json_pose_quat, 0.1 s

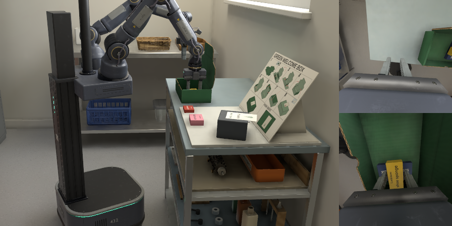R 402 -396 39, 0 0 -100, 91 -41 0, 47. L 515 -110 163, 0 0 -100, -41 -91 0, 26. Base. Camera -595 -1858 554, 48 81 -34, 87 -50 2
{"right": {"position": [0.402, -0.396, 0.039], "rotation": [0.001, -0.839, -0.544, -0.001], "gripper": 0.047}, "left": {"position": [0.515, -0.110, 0.163], "rotation": [0.001, -0.978, 0.207, 0.000], "gripper": 0.026}, "base": [0.000, 0.000, 0.000]}

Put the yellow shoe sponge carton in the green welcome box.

{"right": {"position": [0.402, -0.396, 0.040], "gripper": 0.053}, "left": {"position": [0.515, -0.110, 0.162]}}
